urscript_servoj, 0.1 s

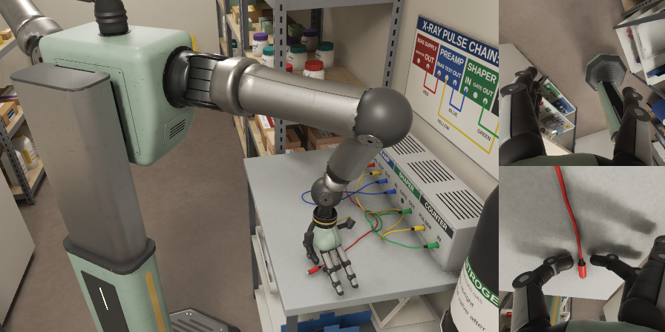R joints 63 101 -119 125 -45 -24 -135, 153 -466 4, -10 -2 -99, -51 -86 7, 22, tips 0 -21 128, 23 102 130, 0 19 131, -23 100 131. L joints -12 123 19 133 -69 26 -123, 373 356 327, 0 0 -100, 0 -100 0, 126, tips 0 76 145, 23 -74 147, 0 -74 147, -23 -74 147. Torso joints 803. Camera -592 -688 819, 73 42 -54, 47 -88 -4
servoj([1.1054, 1.7571, -2.0755, 2.1848, -0.7806, -0.4164, -2.3598]) # right
rq_move(210) # right
set_thumb([0.000, -0.021, 0.128]) # right
set_index([0.023, 0.102, 0.130]) # right
set_middle([0.000, 0.019, 0.131]) # right
set_ring([-0.023, 0.100, 0.131]) # right
servoj([-0.2093, 2.1507, 0.3286, 2.3268, -1.2080, 0.4522, -2.1427]) # left
rq_move(0) # left
set_thumb([0.000, 0.076, 0.145]) # left
set_index([0.023, -0.074, 0.147]) # left
set_middle([0.000, -0.074, 0.147]) # left
set_ring([-0.023, -0.074, 0.147]) # left
set_torso([0.803])

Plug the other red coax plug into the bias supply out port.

servoj([1.0981, 1.7454, -2.0854, 2.1735, -0.7582, -0.4187, -2.3644]) # right
rq_move(209) # right
set_thumb([0.000, -0.021, 0.129]) # right
set_index([0.023, 0.101, 0.130]) # right
set_middle([0.000, 0.020, 0.130]) # right
set_ring([-0.023, 0.103, 0.128]) # right
servoj([-0.2092, 2.1509, 0.3291, 2.3277, -1.2081, 0.4523, -2.1415]) # left
